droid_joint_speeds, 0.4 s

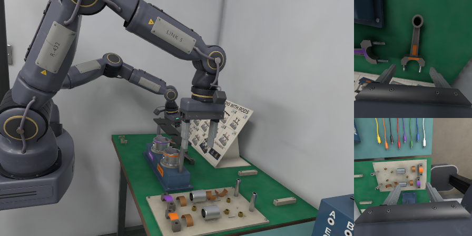R joints 3 22 -7 87 -18 68 -93, 481 -331 245, 0 0 -100, -100 0 0, 68. L joints 21 67 32 55 -58 59 -159, 676 277 51, 19 1 -98, -7 100 0, 91. Torso joints 552. Base. Camera 152 -910 484, 39 88 -25, 92 -38 10

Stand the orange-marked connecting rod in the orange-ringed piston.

[0.00, 0.00, 0.00, 0.00, 0.00, 0.00, 0.00, 0.39, 0.02, 0.10, -0.03, -0.03, -0.03, -0.11, -0.02, 0.17, 0.000, 0.000, 0.000, 0.000]
